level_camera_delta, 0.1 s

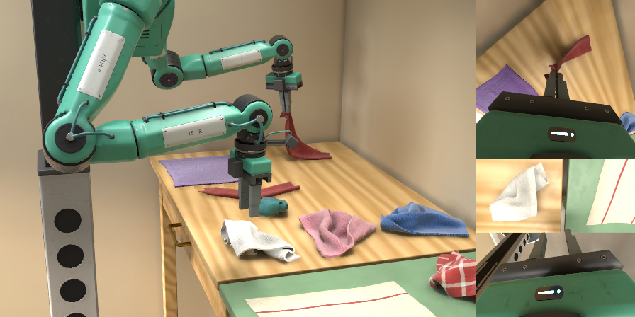R 23 549 1405, -2 100 0, 43 1 -90, 38. L 161 532 2257, 12 99 8, 88 -7 -47, 3. Base. Camera 846, 0 30 95, 100 0 0

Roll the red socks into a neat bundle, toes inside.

R500500500 L524473489500491498501 B500500500
